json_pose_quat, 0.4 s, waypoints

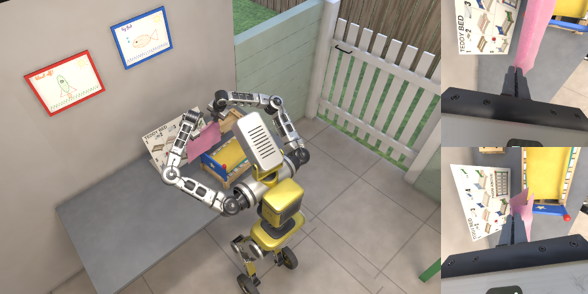R 498 -42 430, 34 2 -94, -90 -29 -33, 2. L 486 152 431, 37 5 -93, -93 -7 -37, 2. Base. Camera -561 621 1606, 56 -36 -75, -60 -79 -7
{"right": {"position": [0.498, -0.042, 0.430], "rotation": [0.109, -0.792, 0.586, -0.131], "gripper": 0.002}, "left": {"position": [0.486, 0.152, 0.431], "rotation": [0.146, -0.721, 0.666, -0.121], "gripper": 0.002}, "base": [0.000, 0.000, 0.000]}

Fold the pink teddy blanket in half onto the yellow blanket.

{"right": {"position": [0.528, -0.109, 0.430], "rotation": [0.108, -0.792, 0.586, -0.132], "gripper": 0.003}, "left": {"position": [0.512, 0.084, 0.430], "rotation": [0.147, -0.721, 0.666, -0.122], "gripper": 0.003}}
